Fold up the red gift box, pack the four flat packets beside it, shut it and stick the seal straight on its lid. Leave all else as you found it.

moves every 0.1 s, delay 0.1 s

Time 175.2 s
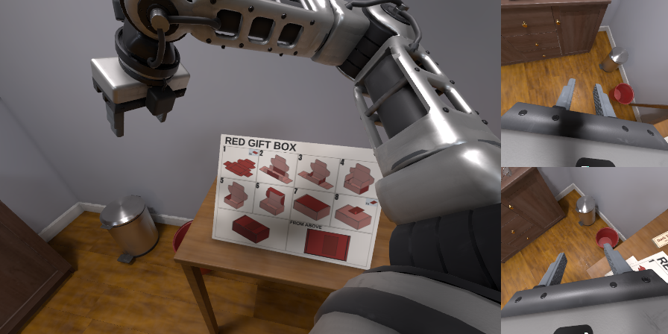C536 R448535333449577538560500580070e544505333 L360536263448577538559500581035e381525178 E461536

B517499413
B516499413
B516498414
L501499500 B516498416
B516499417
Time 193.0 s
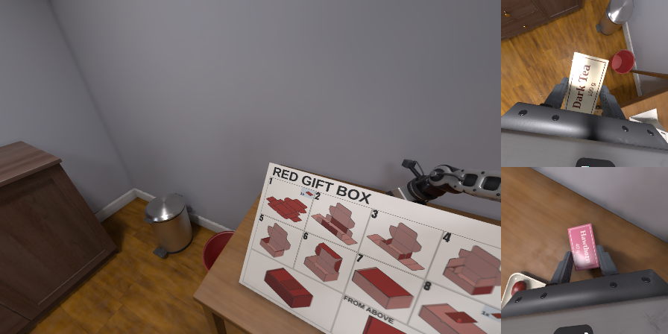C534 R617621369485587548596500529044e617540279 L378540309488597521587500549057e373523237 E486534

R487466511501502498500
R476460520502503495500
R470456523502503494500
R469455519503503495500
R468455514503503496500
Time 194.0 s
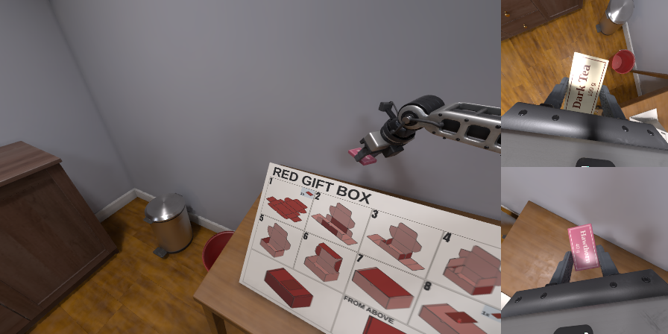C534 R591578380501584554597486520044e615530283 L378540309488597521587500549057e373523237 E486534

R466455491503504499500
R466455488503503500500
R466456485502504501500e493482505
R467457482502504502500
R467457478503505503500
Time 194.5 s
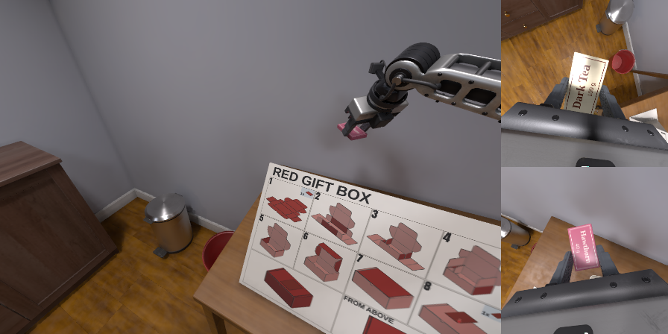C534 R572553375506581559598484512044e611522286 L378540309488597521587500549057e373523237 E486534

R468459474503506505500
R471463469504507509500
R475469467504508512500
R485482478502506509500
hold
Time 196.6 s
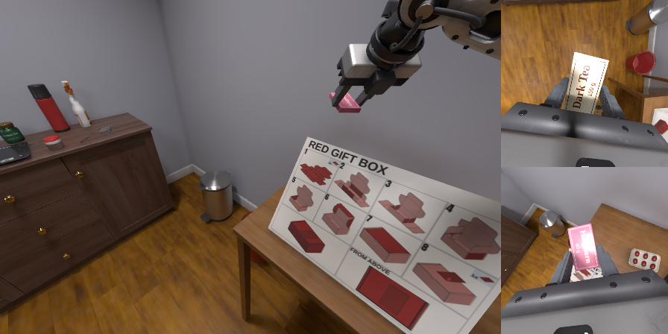C535 R554531358501577564600500498044e610515286 L377540309489597521587500549057e373523236 E486534

B433495568
L501499500 B436496565
B440496561
B446497555
B453498548
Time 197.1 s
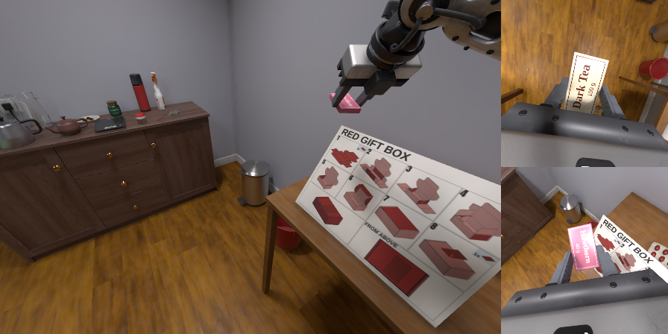C534 R554531358501577564600500498044e609515286 L377539309488597521587500549057e373523231 E486534

L501500502 B461499540
B469499531
R501501501 B479499521
B489500511
R501501501 L501500502 B495500501
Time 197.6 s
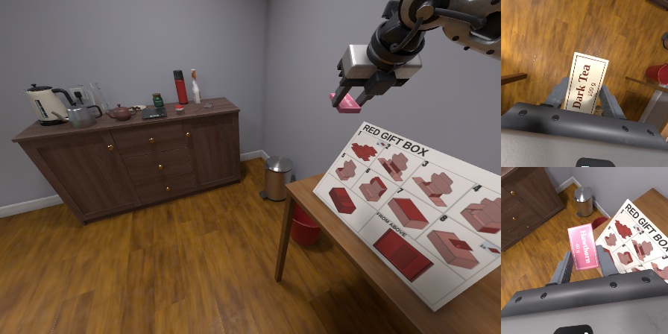C534 R554531358501576564600500498044e610515286 L378539309488597521587500549057e373523237 E486534

B492500491
R501500500500501500500 B482501481
B470501472
R501498497 L501499499 B461501463
R502499498 B453502454
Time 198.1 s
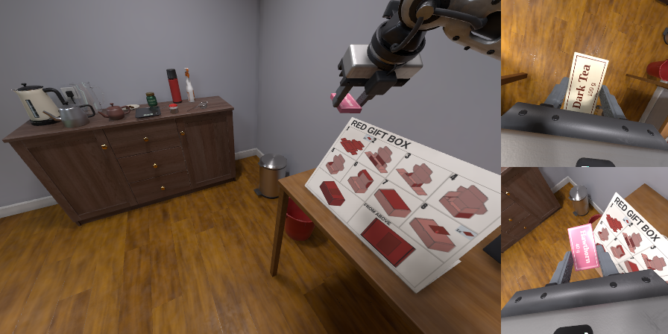C535 R554531358502577564600500497044e610515285 L378540309488597521587500549057e373523237 E486534

B447503447
L500499499 B441503442
B436503437
L501499500 B433504433
R501499499 B432505432
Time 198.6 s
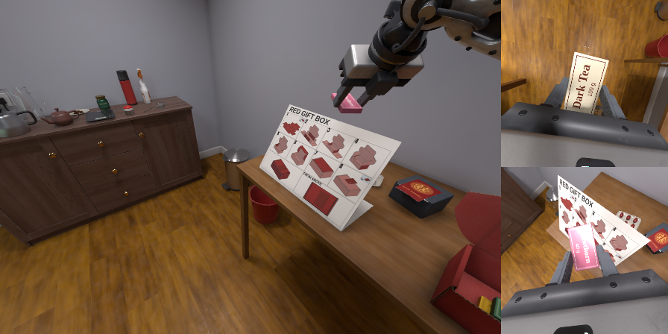C535 R555531358501577564600500497044e610515285 L378540310488597521587500549057e373523237 E486534

B432505432
B433504433
B435504435
B439503439
B445503445
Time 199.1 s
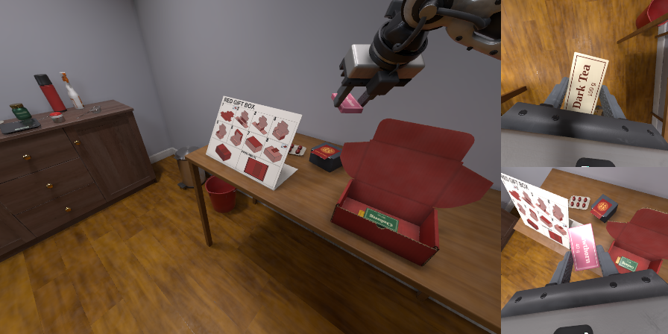C534 R555531358501577564600500498044e610516285 L378539310488597521587500549057e373523237 E486534

L499500500 B452502452
R498500501 B459502459
L499500500 B468501467
B477501477
R499501502 L499501500 B487500487
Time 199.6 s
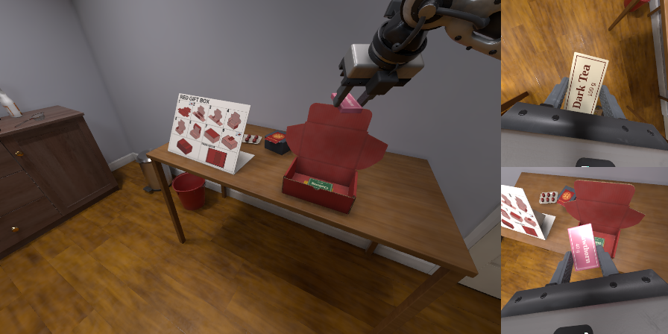C534 R555531358501576564600500497044e610516286 L378539310488597521587500549057e373523238 E486534

R498501502 L498501500 B497500494
B507500491
B516499479
R501501501 L501500502 B524499465
B531499453
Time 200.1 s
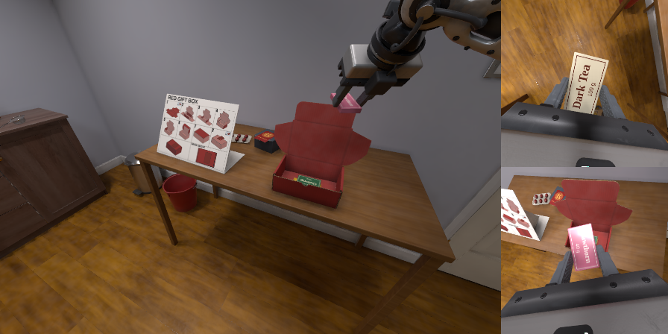C534 R554531358502577564600500497044e610515286 L378540309489597521587499549057e373523237 E486534

R501501500 L501500502 B538498444
B544497436
B549497430
R502500501 L501500501 B551496425
B552496423
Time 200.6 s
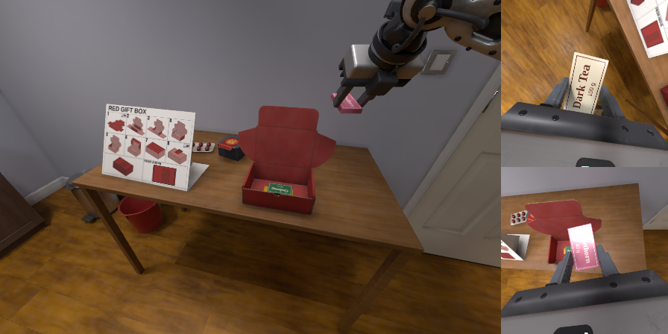C534 R555531358502577564600500497044e611516285 L378540310489597521587500549057e373523244 E486534

B552496423
L501499500 B551497426
B547497431
B542497439
B536498447
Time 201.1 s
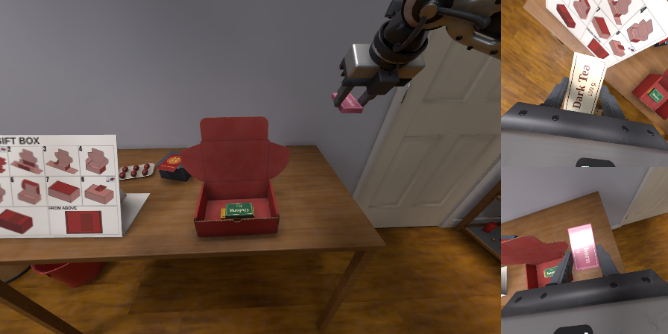C535 R555531358501577564600500497044e610516285 L378540310488597521587500549057e373523237 E486534

R500500499 L500499498 B529499457
R499499499 B521500469
R499499499 B513500482
R499499499 L500499498
L499499498
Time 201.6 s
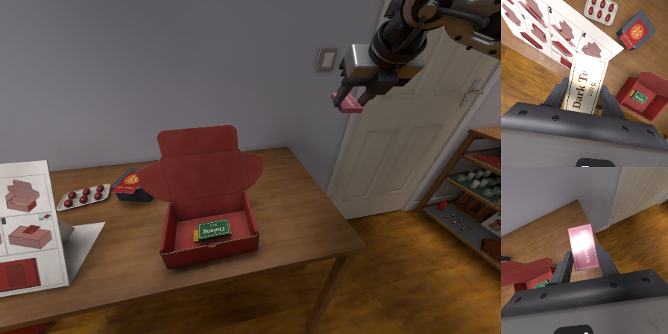C535 R555531358501577564600500497044e610515285 L378540310488597521587500549057e373523237 E486534

R499499499
hold
hold
hold
hold
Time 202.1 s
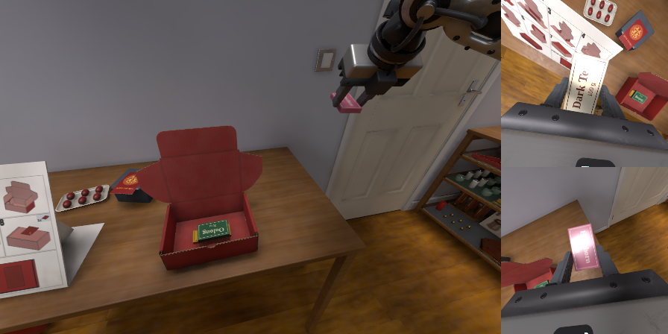C534 R554531358502577564600500497044e610515286 L378540309488597521587500549057e373523237 E486534

L521509506497513499500
L543519513495525499500
L553522517495530499500
L554521517495529498500
L553520516496528497500
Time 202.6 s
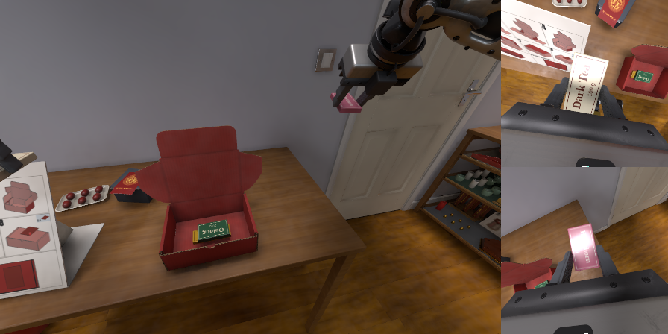C534 R554531358502577564600500497044e609515286 L395547315496598517599501516057e374524243 E486534

L554520516497527497500
L554520516499527498500
L553521516500527498500
L552522516500526498500e518505528
L551523516500525498500
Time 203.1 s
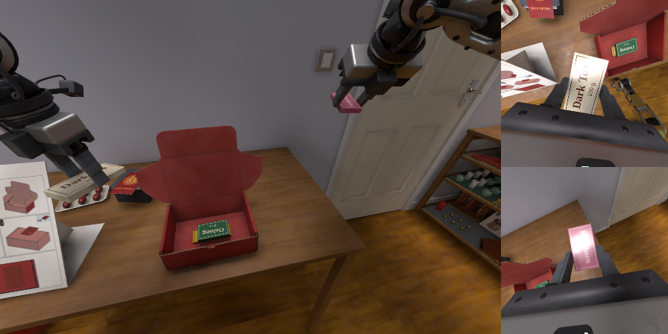C534 R554531358502577564600500497044e609515286 L422557322507599512595497470057e382528258 E486534

L551525516501526498500
L549527515501526497500
L547530515502526497500
L546532516503526498500
L544536515504527498500
